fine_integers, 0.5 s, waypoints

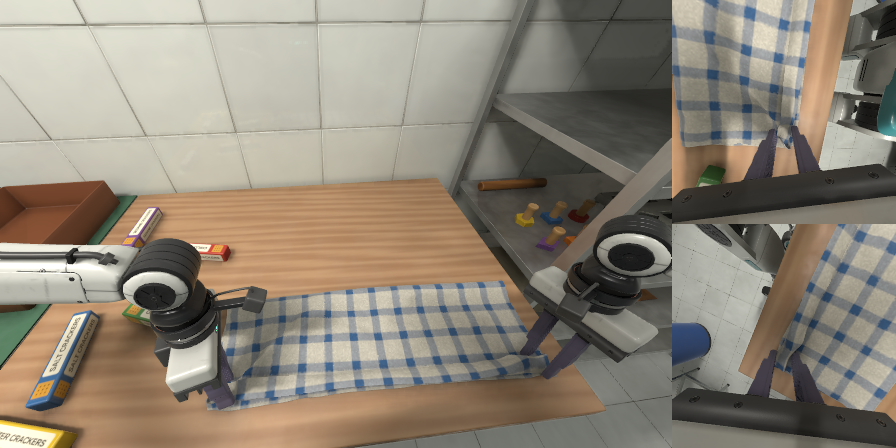R 273 -386 20, -17 1 -98, 95 27 -16, 28. L 288 162 20, -18 1 -98, -95 -27 17, 28. Base. Head -6 43. Camera 153 -9 500, 73 -8 -68, -11 -99 0
27274,-38594,1969,-18153,-23803,1466,2836,28803,16161,2014,24152,-18386,-2229,2786,0,0,0,-1060,7502

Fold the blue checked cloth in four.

25360,-38577,4018,-17911,-23433,2100,2837,26884,16132,3999,23824,-18138,-2684,2786,2,5,5,-1064,7500
